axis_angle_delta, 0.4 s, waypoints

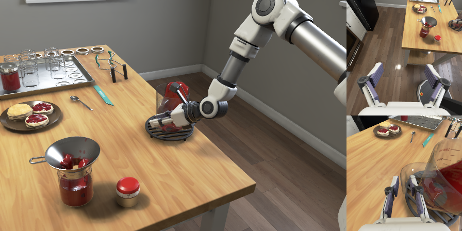R 618 -500 1008, 84 -19 -52, -19 -98 5, 27. L 544 267 1256, 58 -51 -64, -66 -75 0, 96. Camera 365 409 1596, 18 -84 -51, -96 -26 8

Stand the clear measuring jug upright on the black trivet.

right position: -1.1 0.3 0.6; rotation: -0.87 -0.26 0.42 0.6; gripper: 2.6
left position: 0.0 0.0 0.0
